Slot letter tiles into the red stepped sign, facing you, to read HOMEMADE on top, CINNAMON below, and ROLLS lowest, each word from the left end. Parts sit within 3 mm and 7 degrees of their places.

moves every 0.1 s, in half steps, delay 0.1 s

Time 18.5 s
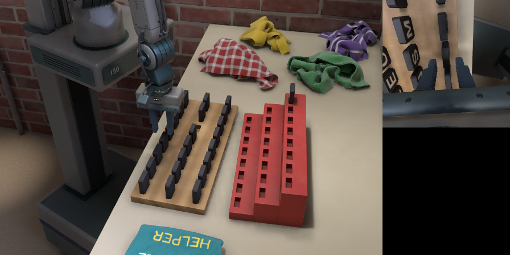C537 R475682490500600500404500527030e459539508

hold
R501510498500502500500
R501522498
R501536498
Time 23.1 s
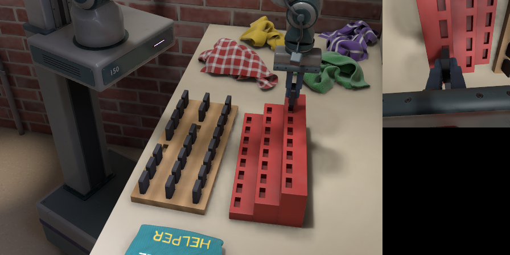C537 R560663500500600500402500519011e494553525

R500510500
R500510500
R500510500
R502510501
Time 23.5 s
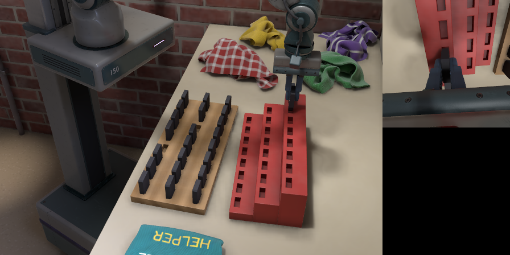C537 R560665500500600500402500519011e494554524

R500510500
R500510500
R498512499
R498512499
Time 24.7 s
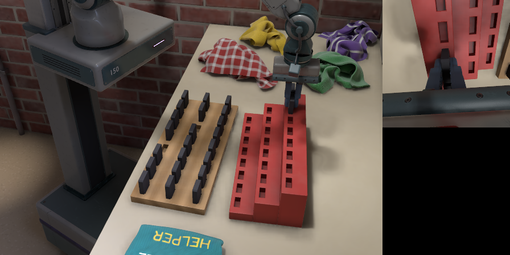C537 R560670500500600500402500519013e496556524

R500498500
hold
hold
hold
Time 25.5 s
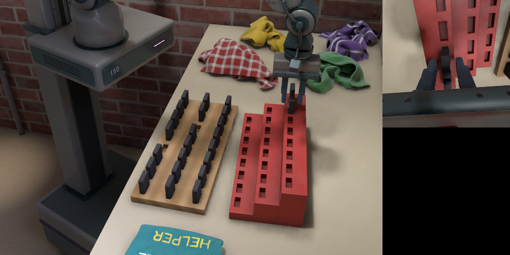C537 R560666500500600500402500519030e495555525

R437442501500504500500
R404474503500504500500
R387506503
R385522502500502500500
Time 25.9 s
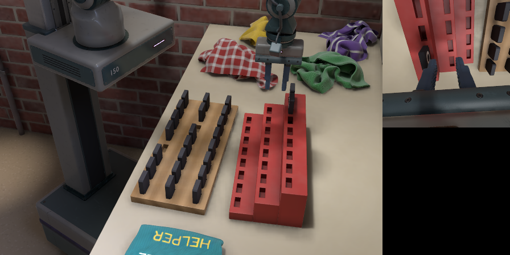C537 R546657500500600500402500521030e485543527

R387530503502504501500
R387532503
R387532503499502502500
R387532503499502502500
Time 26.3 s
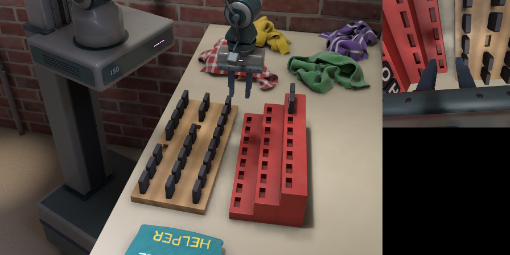C537 R523663501500600500403500523030e475536526

R389532504500504500500
R388532501
R387534503
R390536502499502502500
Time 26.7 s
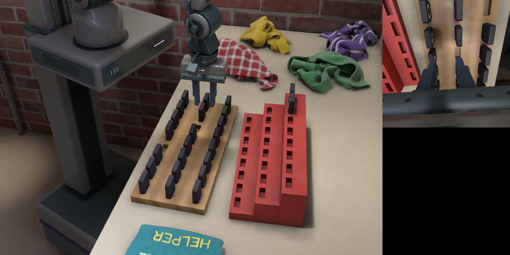C537 R497671502501600500403501525030e466533523

R398540503499504502500
R411544502
R442542501
R470538501500502500500
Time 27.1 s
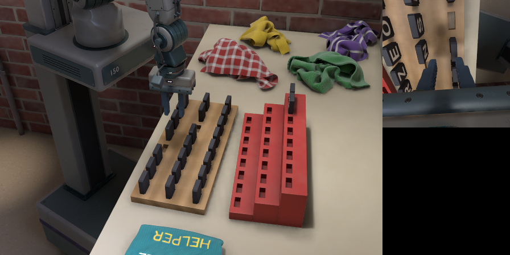C537 R481678502500600500404500527030e464534519

R491522501
hold
hold
hold
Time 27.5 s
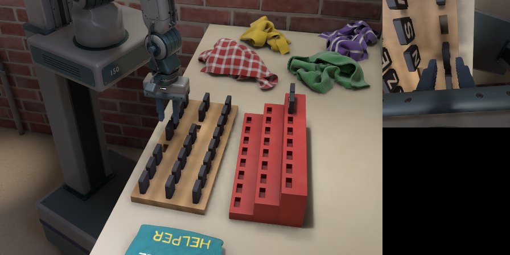C537 R479682502500600500404500528030e466537515

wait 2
R500512500
R500524500
R500536500
R500540500
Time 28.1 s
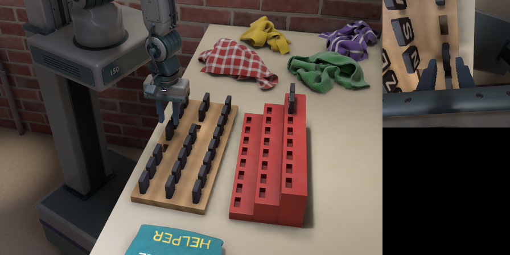C537 R479684502500600500404500528030e467539514

R500538500
R500530500
R500518500
hold
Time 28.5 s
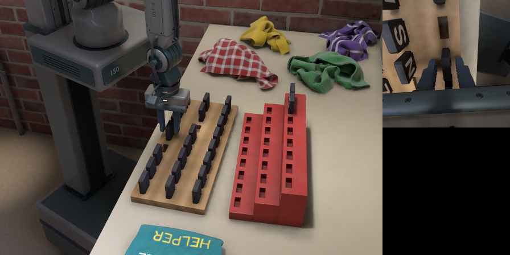C537 R479691502500600500404500528030e473545510

R500500500
hold
hold
R500500500500500500470
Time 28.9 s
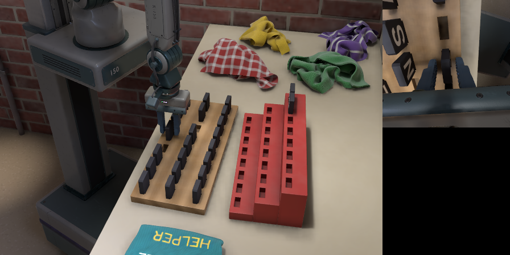C537 R479692502500600499404500528030e474546510

hold
hold
hold
R500492500
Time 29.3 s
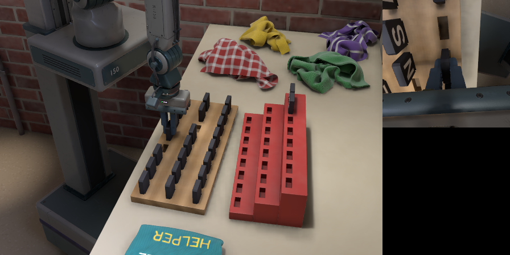C537 R479692502500600499404500528011e474546510

R500476500
R503452499
R509426499500498500500
R527412496e447436552
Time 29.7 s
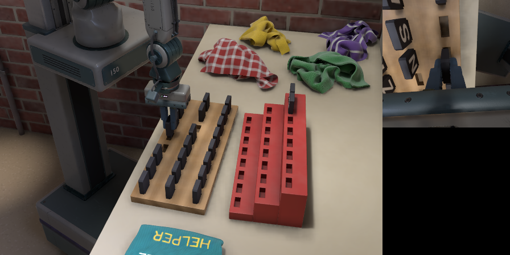C537 R480684502500600499404500527011e467539514

R555414492502498501500e462448552
R582430487502498501500
R601446484500496500500
R608456482
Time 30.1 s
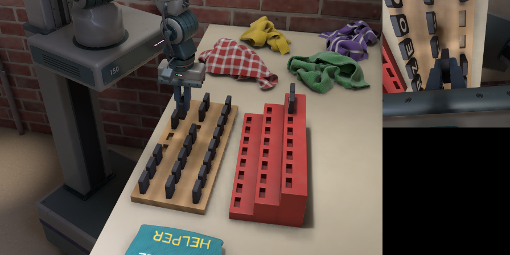C537 R491670500500600500403500526011e463532522

R611460481500498500500
R610462483500498500500
R609462480
R609460480501498498500
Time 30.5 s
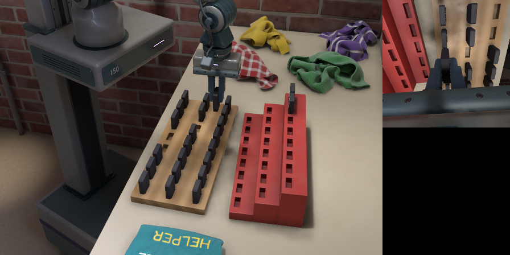C537 R513662497499600500403500524011e468533525

R607460480501498498500
R606460482500496500500
R608460482
R610466483
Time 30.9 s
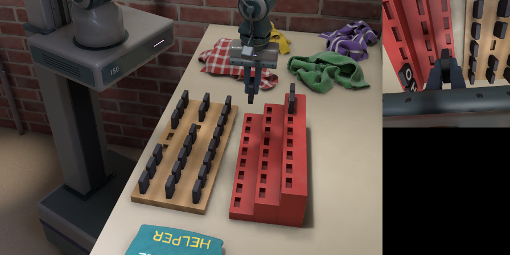C537 R535653493499600500402499522011e475537524

R608480482501498498500
R592512485501496498500
R563554488
R533574494498498499500
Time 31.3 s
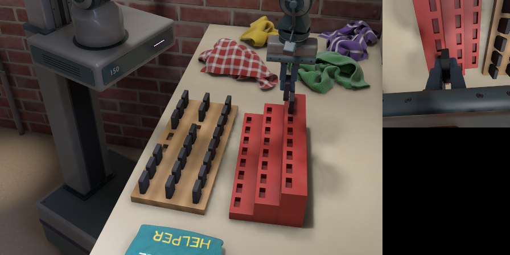C537 R555652489500600501402499520011e485547521

R512564498
R503536499e514516501
R498516499
hold
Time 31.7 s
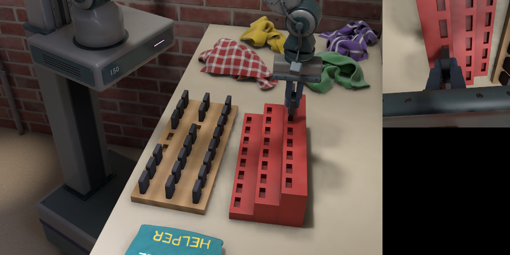C537 R558663489500600500402500520011e492555519

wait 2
R500500500
R500504500
R500510500
R500512500
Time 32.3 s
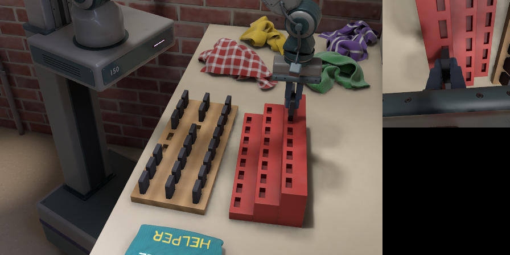C537 R557664489500600500402500520011e492555519

R500512500
R500510500
R500510500
R500510500
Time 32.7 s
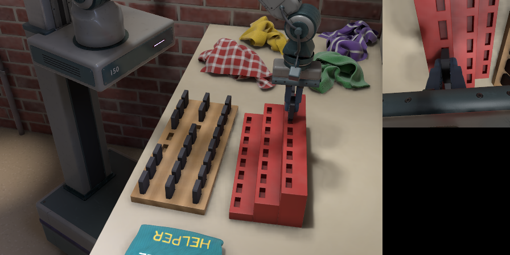C537 R558666489500600500402500520011e493557519

R500510500
R500510500
R500510500
R500512500
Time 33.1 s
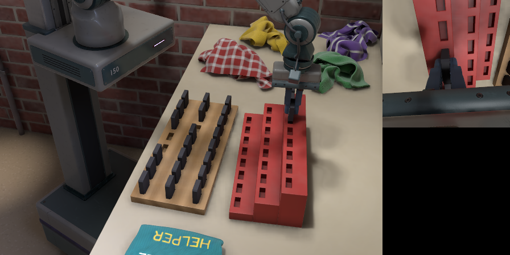C537 R558668489500600500402500520011e494558519

R500512500
R500510500
R500508500
hold
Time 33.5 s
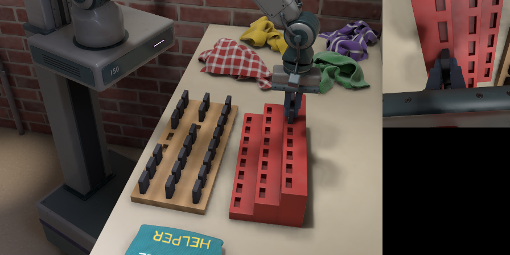C537 R558670489500600500402500520011e494559518

hold
R500502500500500500519
hold
hold
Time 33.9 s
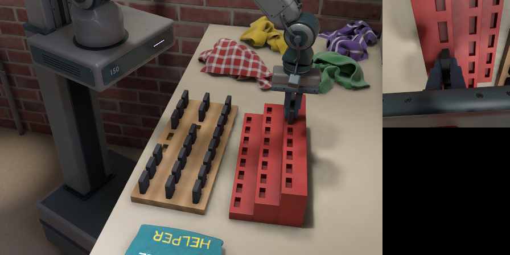C537 R558671489500600500402500520023e494559518

hold
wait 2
R500484500500500500508
R497466501
R490440505
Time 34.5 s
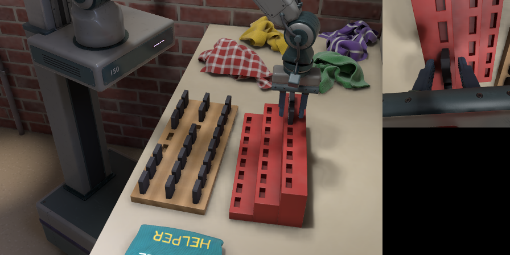C537 R558668489500600500402500520038e493557519

R476428512501502503500
R448442529
R418472545500504504500
R401504554
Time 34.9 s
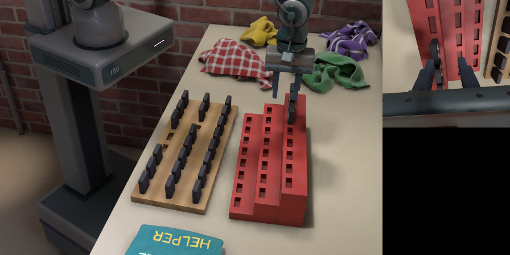C537 R551658493499600500402499521038e488549522

R400520553502502505500
R402530552502502505500
R402530552
R401530554501504503500
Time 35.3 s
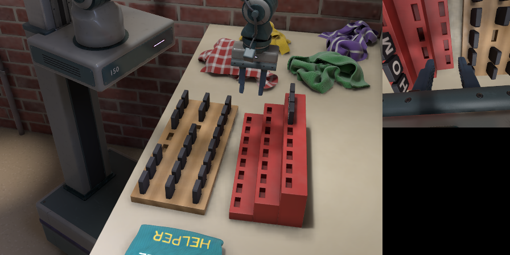C537 R531662503496600500403496523038e480539526

R401532554501504503500
R401532554500504504500
R403532554502502505500e489484522
R403532554
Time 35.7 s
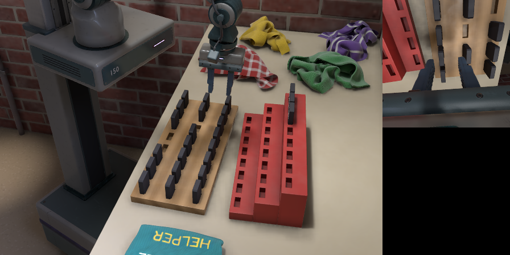C537 R511668514494600501403494525038e474534530

R405536551501502503500
R411540547501504503500
R423544543500502504500
R449542527500502504500
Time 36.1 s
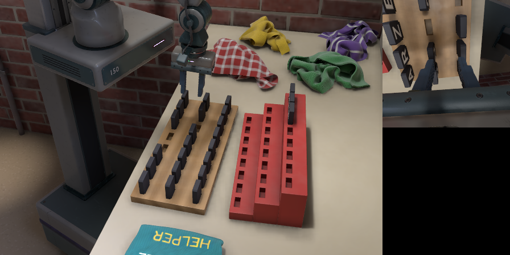C537 R492676524493600502404493527038e474532533

R473534513
R490520503
R497508501
hold
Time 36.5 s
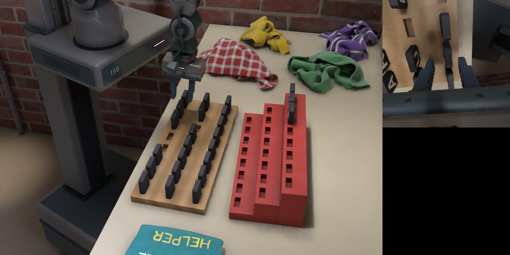C537 R487682527491600502404491527038e480536532

hold
hold
R498510499
R496522499
R496536500
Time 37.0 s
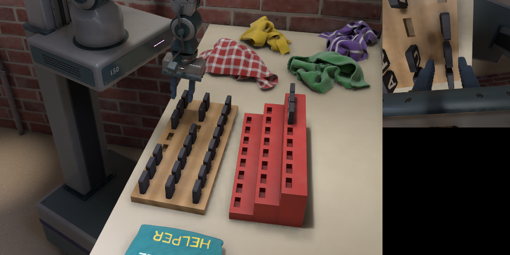C537 R487682527491600502404491527038e481537532

R496542500
R496540500
R497532501
R497518501
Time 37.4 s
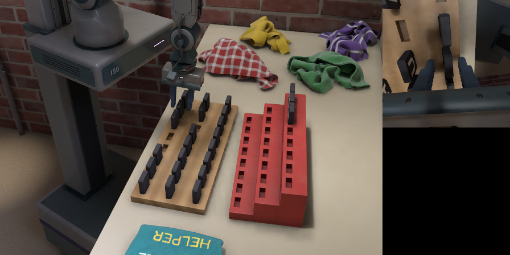C537 R486690527491600502404491527038e488544530

hold
hold
hold
hold
R500500500500500500462
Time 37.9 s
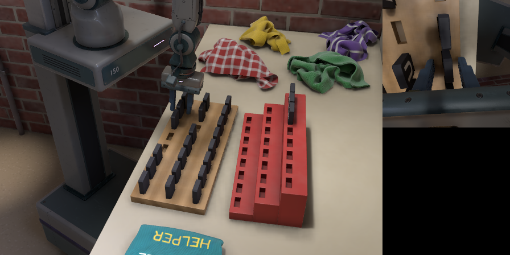C537 R486692527491600502404491527038e490546529

hold
hold
hold
hold
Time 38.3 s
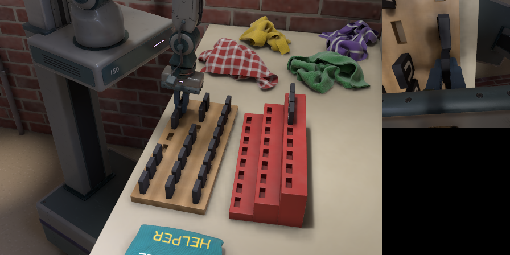C537 R486692527491600502404491527011e490546529

hold
R502492501
R503478499
R505452498
R508426497
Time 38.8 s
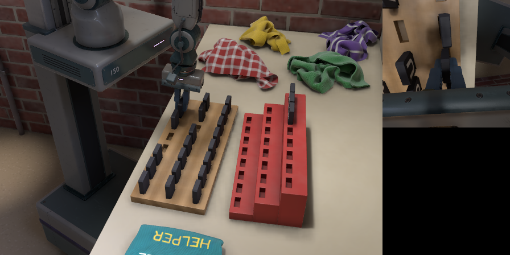C537 R487689527491600502404491527011e488544530

R521410489501498498500
R540408475
R560420457499498497500e437458512
R576438444499498497500e470482501
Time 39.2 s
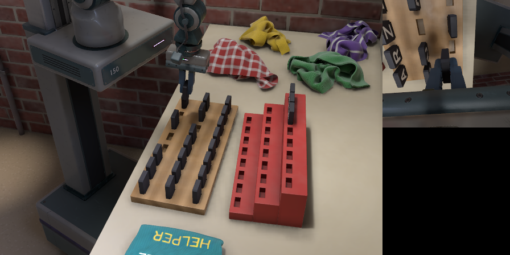C537 R494670522493600501404492526011e470529534

R586454439e494500489
R590460435501498498500e505510481
R590462435500498496500
R590462435500498496500
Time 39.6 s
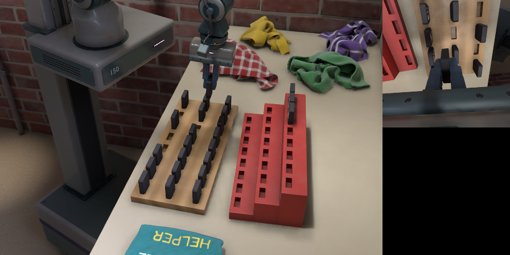C537 R509662511494600502403493525011e469530532

R590462436499498497500
R588462434499496497500
R588462434
R588462434499498497500
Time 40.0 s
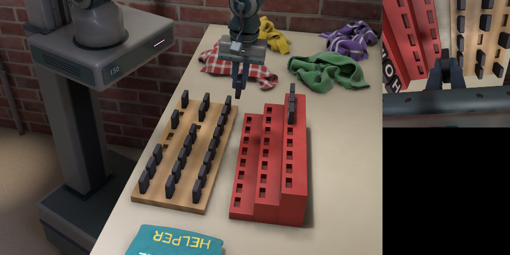C537 R527654498495600501403495523011e473534527

R590462436500498496500
R590462436
R587478438498498495500
R582506440497496497500
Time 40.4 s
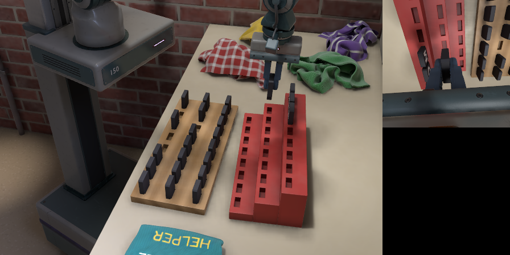C537 R545646485497600501402497522011e479542521

R563544456499496497500
R533574476499498497500
R509582493
R498564499499500497500
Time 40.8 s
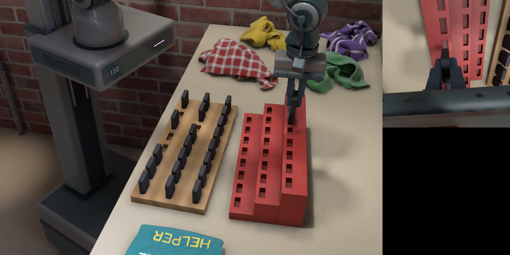C537 R555656478499600500402499520011e488554515

R500538500
hold
R499504502
hold
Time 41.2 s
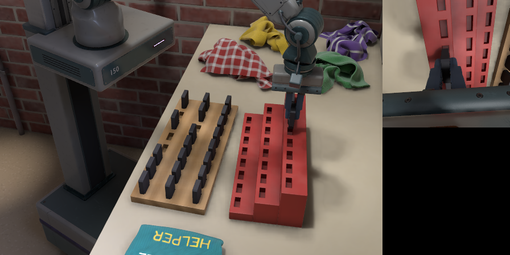C537 R556663478500600500402500520011e490558513

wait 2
R498504499
R500508500
R500512500
R500510500
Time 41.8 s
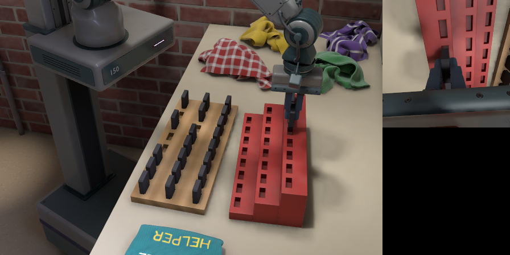C537 R555664478500600500402500520011e490558513

R500510500
R500510500
R500512500
R500512500
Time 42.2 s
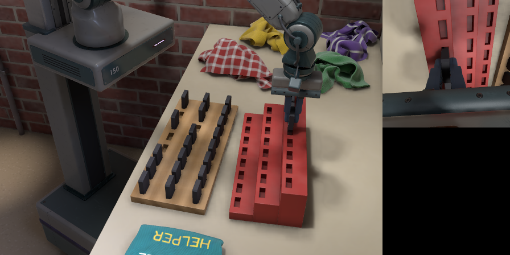C537 R555666478500600500402500520011e491560513

R500510500
R500510500
R500510500
R500512500
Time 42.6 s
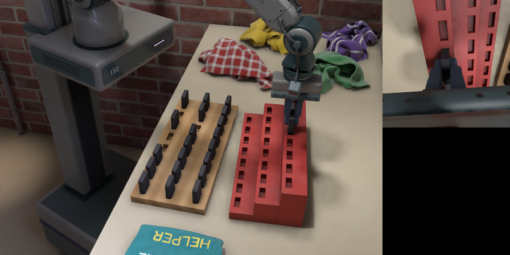C537 R556668478500600500402500520011e491561512

R500510500e507504505
R500510500
hold
hold
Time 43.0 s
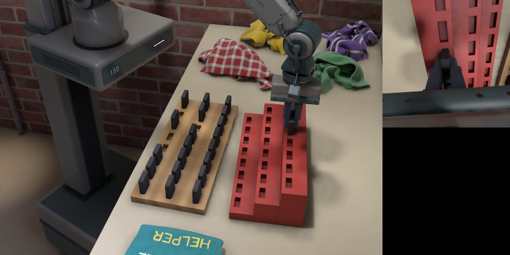C537 R556670478500600500402500520011e493562513

R500502500500500500519
hold
hold
hold
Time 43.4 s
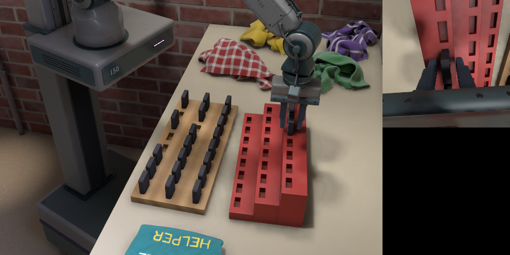C537 R556671478500600500402500520030e493562513

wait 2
R500484500
R498466499
R487440499
R470428499500502500500
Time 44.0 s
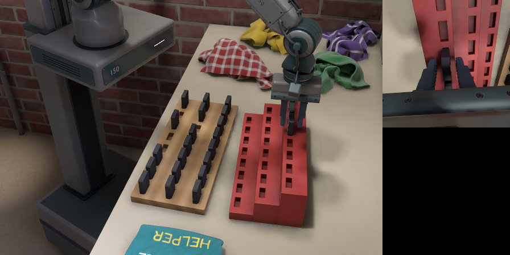C537 R555667478500600500402500520030e491558514

R438446495
R407478491500504500500
R388512490
R388526490500504500500
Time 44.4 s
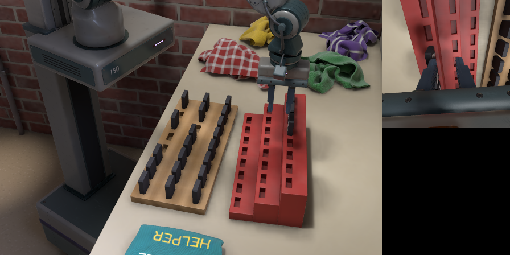C537 R544658477500600499402500521030e483549515

R389536493
R392536492502504501500
R392536492
R392538492500504500500
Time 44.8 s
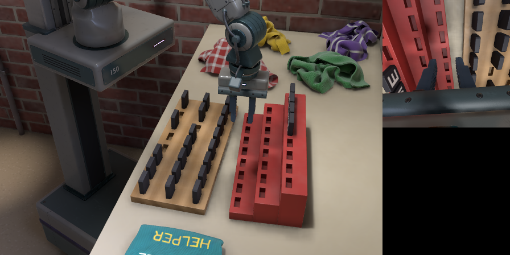C537 R522664475500600500403500524030e473543512

R392540492
R392540492500502500500
R400544491500502500500
R414548494500504500500
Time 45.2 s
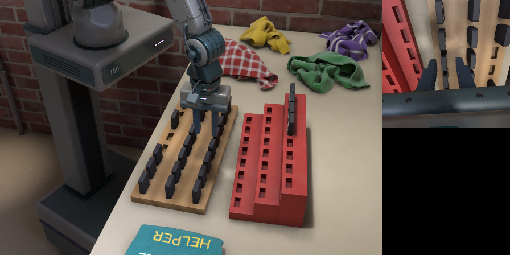C537 R500672474500600500403501525030e464541508

R443546497
R473536498
R494522498
R500508500
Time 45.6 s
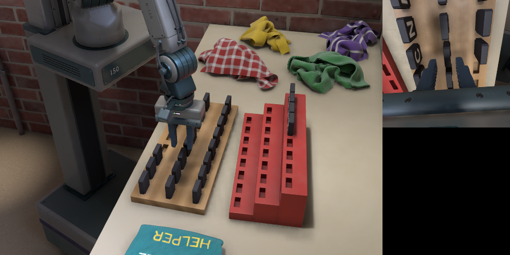C537 R488681473501600500404501527030e460544503

hold
hold
R500500500
R500502500
R500510500
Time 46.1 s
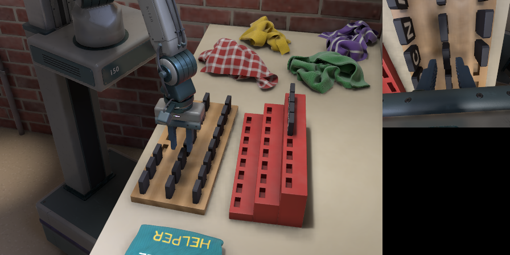C537 R488682472500600500404501527030e461545502

R500520500
R499534502
R499542502
R500538500
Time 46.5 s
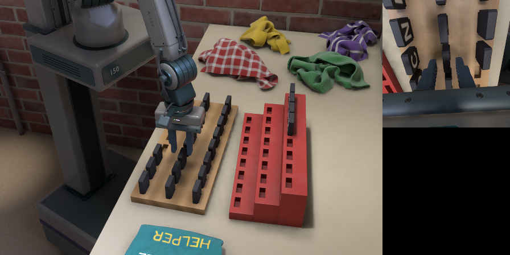C537 R488686473500600500404501527030e462548500

R498530499
R498516499
R500506500
hold
